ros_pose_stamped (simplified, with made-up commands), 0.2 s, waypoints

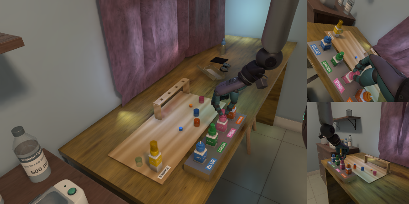R 399 -43 125, 4 0 -100, 92 39 4, 5, tips 15 37 124, 24 56 125, 6 57 125, -10 43 56, -22 42 51. Base. Camera 157 647 635, 54 -65 -54, -81 -59 -9
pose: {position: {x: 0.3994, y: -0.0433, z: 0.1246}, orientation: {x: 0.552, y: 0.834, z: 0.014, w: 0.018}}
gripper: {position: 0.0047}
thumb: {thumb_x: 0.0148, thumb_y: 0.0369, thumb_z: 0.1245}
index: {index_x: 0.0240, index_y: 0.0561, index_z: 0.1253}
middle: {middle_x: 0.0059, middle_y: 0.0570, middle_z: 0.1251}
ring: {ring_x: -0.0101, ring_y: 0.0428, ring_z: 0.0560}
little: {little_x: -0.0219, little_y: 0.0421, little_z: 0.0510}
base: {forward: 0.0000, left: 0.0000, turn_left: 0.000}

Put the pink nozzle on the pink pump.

pose: {position: {x: 0.3989, y: -0.0431, z: 0.1214}, orientation: {x: 0.535, y: 0.845, z: 0.015, w: 0.016}}
gripper: {position: 0.0000}
thumb: {thumb_x: 0.0158, thumb_y: 0.0480, thumb_z: 0.1211}
index: {index_x: 0.0217, index_y: 0.0488, index_z: 0.1220}
middle: {middle_x: 0.0058, middle_y: 0.0511, middle_z: 0.1224}
ring: {ring_x: -0.0106, ring_y: 0.0425, ring_z: 0.0563}
little: {little_x: -0.0213, little_y: 0.0413, little_z: 0.0517}
base: {forward: 0.0001, left: 0.0000, turn_left: 0.000}
